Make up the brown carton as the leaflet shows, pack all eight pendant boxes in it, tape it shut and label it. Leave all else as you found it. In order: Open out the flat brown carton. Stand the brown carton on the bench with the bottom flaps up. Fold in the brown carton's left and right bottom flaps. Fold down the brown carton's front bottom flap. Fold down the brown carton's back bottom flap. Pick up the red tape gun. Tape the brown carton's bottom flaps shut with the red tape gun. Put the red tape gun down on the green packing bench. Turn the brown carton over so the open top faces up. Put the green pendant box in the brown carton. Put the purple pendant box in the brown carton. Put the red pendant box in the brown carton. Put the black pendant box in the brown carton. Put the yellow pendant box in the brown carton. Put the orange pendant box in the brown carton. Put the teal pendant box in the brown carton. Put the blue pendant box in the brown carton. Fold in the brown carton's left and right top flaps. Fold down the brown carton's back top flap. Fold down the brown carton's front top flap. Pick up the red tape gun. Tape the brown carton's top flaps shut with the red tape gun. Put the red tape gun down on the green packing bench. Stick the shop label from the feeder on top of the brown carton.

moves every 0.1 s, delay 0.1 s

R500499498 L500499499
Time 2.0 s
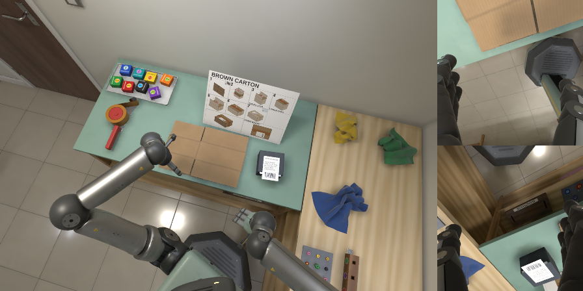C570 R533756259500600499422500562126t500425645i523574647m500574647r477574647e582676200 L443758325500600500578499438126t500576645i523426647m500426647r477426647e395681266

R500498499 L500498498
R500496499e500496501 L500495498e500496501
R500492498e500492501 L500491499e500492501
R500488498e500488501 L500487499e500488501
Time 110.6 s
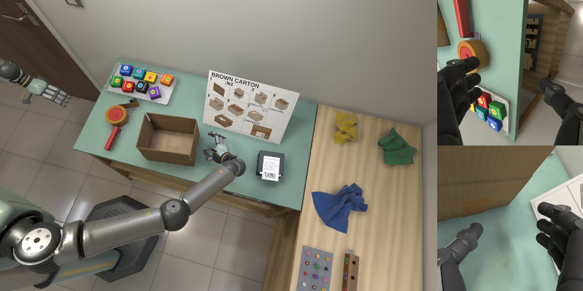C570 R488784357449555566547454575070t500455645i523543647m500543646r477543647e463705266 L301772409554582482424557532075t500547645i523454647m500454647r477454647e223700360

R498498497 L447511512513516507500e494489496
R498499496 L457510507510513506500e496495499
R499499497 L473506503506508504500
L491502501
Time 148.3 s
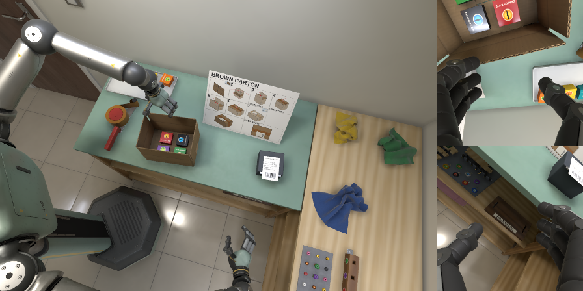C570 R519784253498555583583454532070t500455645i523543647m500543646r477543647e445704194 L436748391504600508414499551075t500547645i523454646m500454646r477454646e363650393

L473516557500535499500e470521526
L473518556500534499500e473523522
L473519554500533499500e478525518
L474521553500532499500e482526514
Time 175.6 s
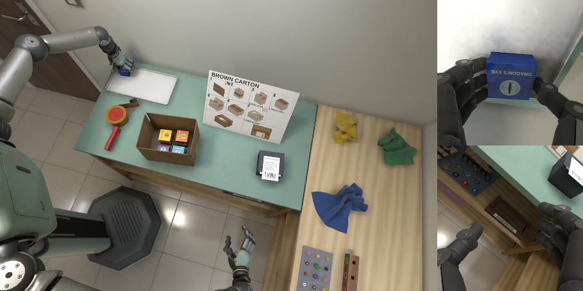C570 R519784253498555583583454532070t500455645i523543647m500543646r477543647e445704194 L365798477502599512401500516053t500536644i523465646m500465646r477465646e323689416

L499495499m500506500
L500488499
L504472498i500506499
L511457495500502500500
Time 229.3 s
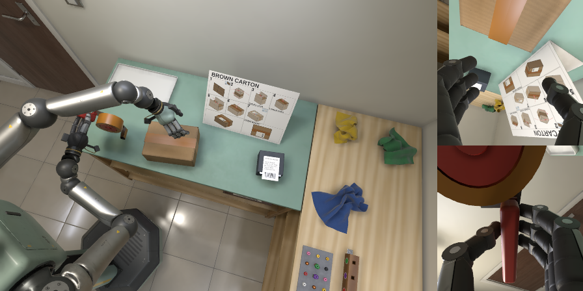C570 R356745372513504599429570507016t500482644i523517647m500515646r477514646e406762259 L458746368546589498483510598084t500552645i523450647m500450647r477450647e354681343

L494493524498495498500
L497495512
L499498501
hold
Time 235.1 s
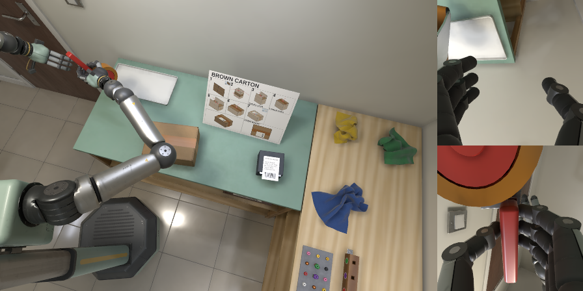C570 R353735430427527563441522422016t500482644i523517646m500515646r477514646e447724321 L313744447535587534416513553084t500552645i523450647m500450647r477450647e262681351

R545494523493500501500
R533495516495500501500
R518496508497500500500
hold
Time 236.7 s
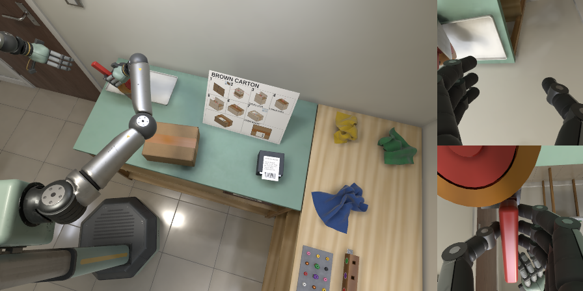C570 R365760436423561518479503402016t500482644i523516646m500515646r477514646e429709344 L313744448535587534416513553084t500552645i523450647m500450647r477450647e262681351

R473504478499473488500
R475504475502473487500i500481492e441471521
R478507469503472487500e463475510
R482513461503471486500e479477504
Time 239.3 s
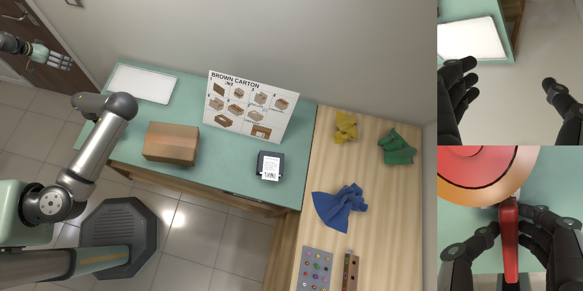C570 R364797378502600502598498479020t500480645i523518646m500517646r477516646e419685351 L313744447535587534416513553084t500552645i523450647m500450647r477450647e262681351

R499467499t500498500i500503500m500503500r500503500
R498459499t500494500i500507500m500508500r500509500
R498457498i500506500m500507500r500508500
R500462498501502501500
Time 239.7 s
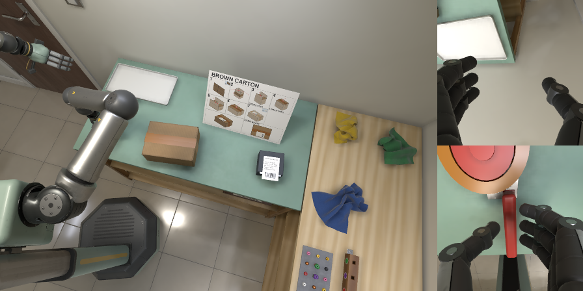C570 R364782377502600503598499479027t500476645i523522646m500522646r477521646e422678348 L313744447535587534416513553084t500552645i523450647m500450647r477450647e262681351

R507475500505512503500
R515490500510523505500e527499482
R522496500514531507500e533505477
R525495501516536509500e537511473
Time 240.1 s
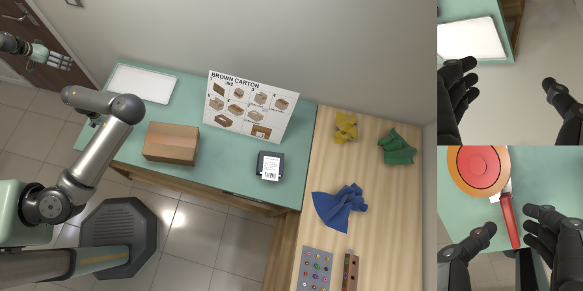C570 R368774378498599513590507456034t500473645i523525646m500525646r477525646e430673342 L313744447535587534416513553084t500552645i523450647m500450647r477450647e262681351

R527493500516538513500e540515466
R528493500515538516500e541518460
R529492499514537519500e540521453
R530491499514536520500
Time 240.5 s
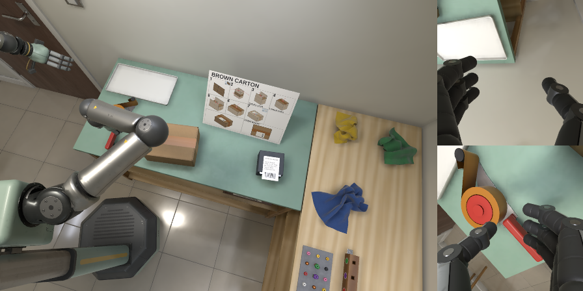C570 R381771379493592539547537420034t500473645i523525646m500525646r477525646e448679327 L313744447535587534416513553084t500552645i523450647m500450647r477450647e262681351

R532491498513535523500
R535490497512534526500
R537489497511533528500
R537488496510531529500
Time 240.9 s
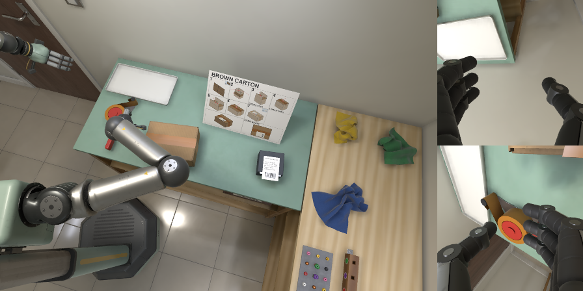C570 R396766379488579560484558420034t500473645i523525646m500525646r477525646e464692298 L313744447535587534416513553084t500552645i523450647m500450647r477450647e262681351

R538488496510530531500
R540488495509529533500e494531423
R543486494508527534500e487532428
R545486493508525536500e481528437
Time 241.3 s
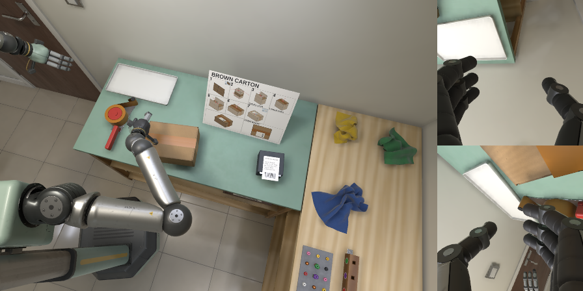C570 R413761378485563576427544449034t500473645i523525646m500525646r477525646e466706262 L313744447535587534416513553084t500552645i523450647m500450647r477450647e263681351

R549486490507525538500e477526445
R551485489507524539500e476523455
R553485488507522539500e476523464
R554486487506520539500e478522473
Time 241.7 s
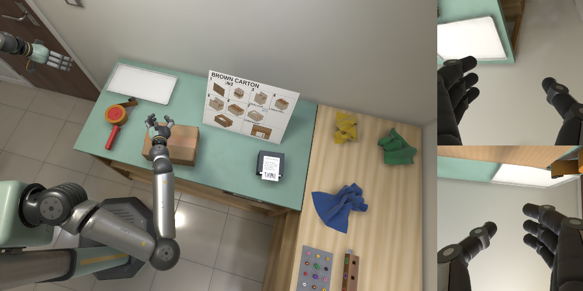C570 R436754375484544588401495485034t500473645i523525646m500525646r477525646e456717237 L313744447535587534416513553084t500552645i523450647m500450647r477450647e263681351

R557487484505519540500e482515480
R560488482505518539500e488504484
R560490480504517537500e490506489
R560493477504515535500e491512495
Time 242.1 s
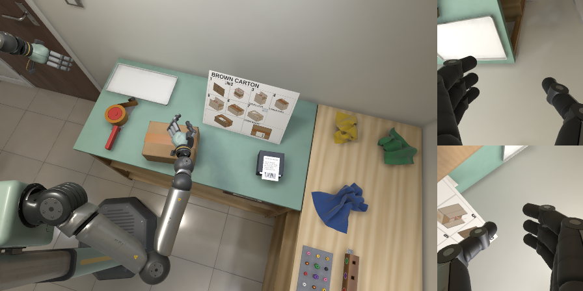C570 R462749368488529595420440508034t500473645i523525646m500525646r477525646e447723227 L313744447535587534416513553084t500552645i523450647m500450647r477450647e263681351

R560495475504514532500e492513498
R558498474503513528500e495510500
R558501471502513526500e498508503
R556505469501512523500e500505504
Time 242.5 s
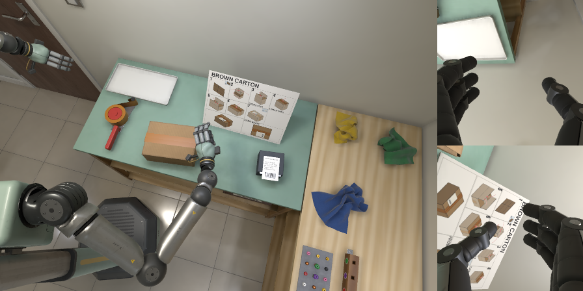C570 R486747359496521598455412517034t500473645i523525646m500525646r477525646e444728225 L313744447535587534416513553084t500552645i523450647m500450647r477450647e263681351

R553509467501511518500e502502504
R552513465500511515500e504500505
R550518464499511513500
R548521463499510510500
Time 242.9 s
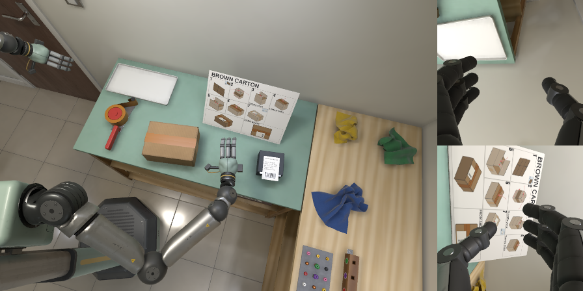C570 R514753343508520598490403521034t500473645i523525646m500525646r477525646e444729226 L313744447535587534416513553084t500552645i523450647m500450647r477450647e263681351

R544524462498510507500
R543527461497510505500
R541531460496510503500
R537533460495510501500
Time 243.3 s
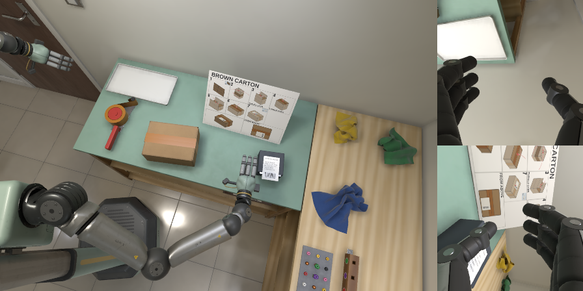C570 R534764326519525595504403525034t500473645i523525646m500525646r477525646e447728229 L313744447535587534416513553084t500552645i523450647m500450647r477450647e263681351

R534536460494509499500
R530538461494508497500
R524533467495507497500
R518525475496506497500
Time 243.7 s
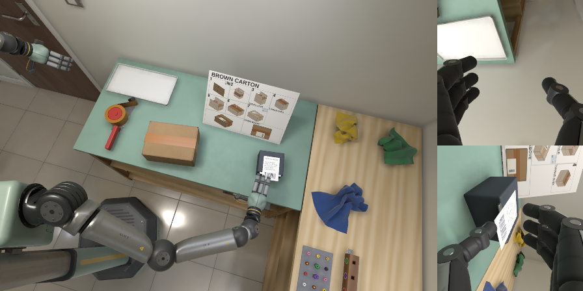C570 R548779311530531590506405531034t500473645i523525646m500525646r477525646e451727236 L313744447535587534416513553084t500552645i523450647m500450647r477450647e263681351

R510514485497504498500
hold
hold
hold
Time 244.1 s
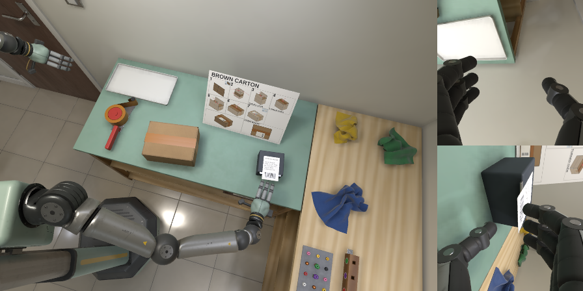C570 R553787304536534587505406534034t500473645i523525646m500525646r477525646e453728240 L313744447535587534416513553084t500552645i523450647m500450647r477450647e263681351

R505499512t500502500i500499500m500499500r500499500
R512499524t500505500i500496500m500496500r500496500
R512497526
R506498516t500505500i500496500m500496500r500496500
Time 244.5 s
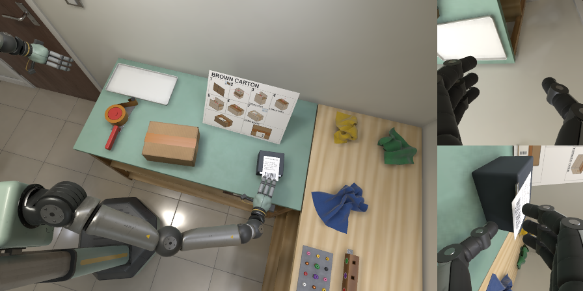C570 R557787311536534587505406534030t500476645i523523646m500523646r477523646e456728247 L313744447535587534416513553084t500552645i523450647m500450647r477450647e263681351

R502498508t500505500i500496500m500496500r500496500
R500497503t500505500i500496500m500496500r500496500
R499498500t500505500i500496500m500496500r500496500
R499499500t500505500i500496500m500496500r500496500
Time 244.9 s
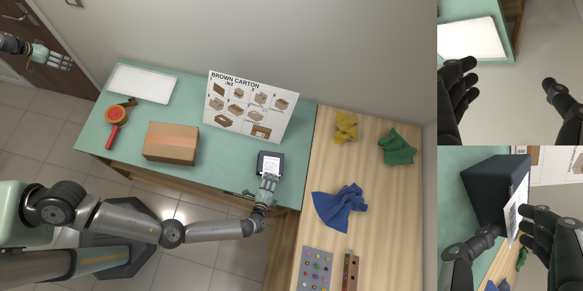C570 R558787315536534587505406534020t500481645i523518646m500518646r477518646e458728253 L313744447535587534416513553084t500552645i523450647m500450647r477450647e262681351

Rt500505500i500496500m500496500r500496500
Rt500505500i500496500m500496500r500496500
Rt500505500i500496500m500496500r500496500
R498498499t500505500i500496500m500496500r500496500
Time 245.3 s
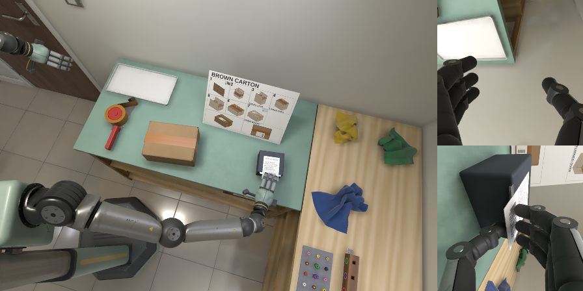C570 R559787315536534587505406534010t500486645i523514646m500514646r477514646e458728253 L313744447535587534416513553084t500552645i523450647m500450647r477450647e263681351

Rt500505500i500496500m500496500r500496500
Rt500505500i500496500m500496500r500496500
Rt500505500i500501500m500496500r500496500
Ri500501500m500496500r500496500
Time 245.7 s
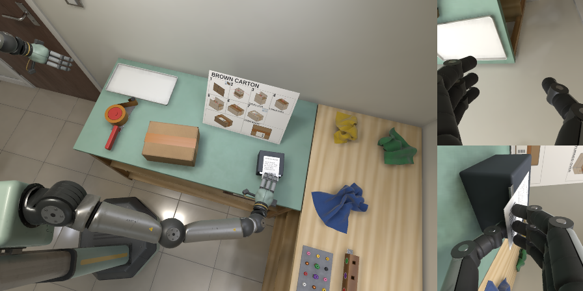C570 R558787315536534587505406534001t500491645i523511647m500510646r477509646e458728253 L313744447535587534416513553084t500552645i523450647m500450647r477450647e263681351

Rm500501500r500496500
Rt500507497i500495499m500496499r500498499
Rt500519489i500489496m500489495r500492496
Rt500529480i500483492m500482491r500485492
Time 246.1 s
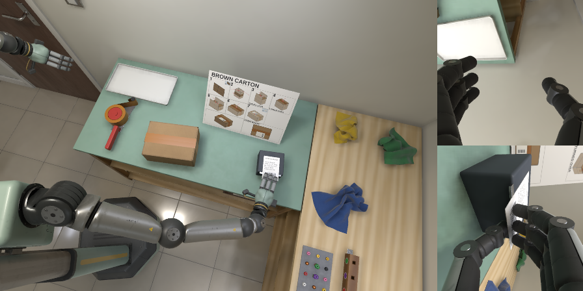C570 R558787315536534587505406534000t500493645i523511647m500510647r477508647e458728253 L313744447535587534416513553084t500552645i523450647m500450647r477450647e263681351

R498499500t500531478i500482492m500481491r500483491
R498500500
Rt500528480
R498500499
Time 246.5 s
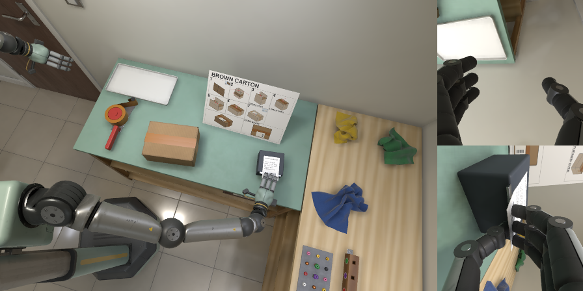C570 R559786315536533587505406534000t500496644i523509646m500508646r477507646e458728253 L313744447535587534416513553084t500552645i523450647m500450647r477450647e263681351

hold
Rt500528481
R497500497
R496499493
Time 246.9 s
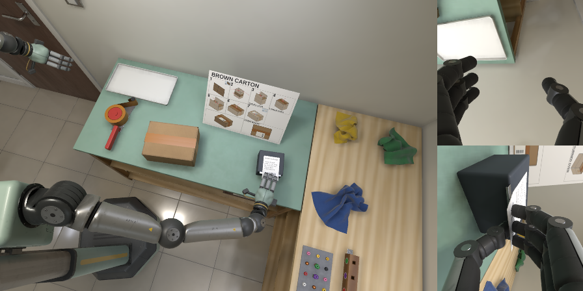C570 R558786315536533587505406534000t500496644i523509646m500508646r477507645e458728253 L313744447535587534416513553084t500552645i523450647m500450647r477450647e263681351

R494496488
R492492483
R491486479m500480490
R491477481
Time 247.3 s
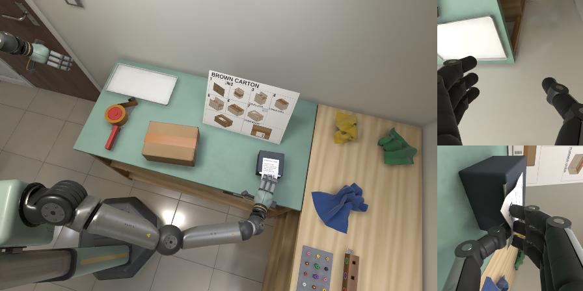C570 R557783312536534587505406534000t500499642i523506645m500510647r477503644e456727247 L313744447535587534416513553084t500552645i523450647m500450647r477450647e262681351

R493465486500500500500t500520485i500495498m500475486r500495498
R495458489t500515490i500499499r500499500
R496454492i500498500m500470485r500499501
R497454496
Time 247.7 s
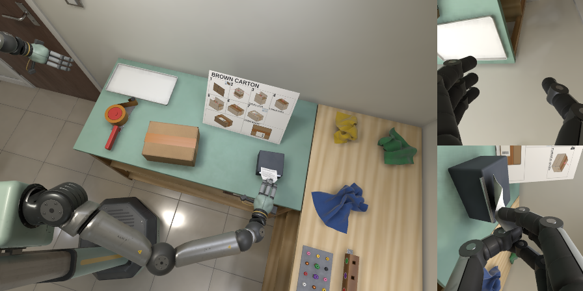C570 R554768306536534587505406535000t500506639i523495640m500514648r477493639e452722233 L313744447535587534416513553084t500552645i523450647m500450647r477450647e263681351

R499463499
R499483499t500514492m500468484r500498500
R499496499
hold
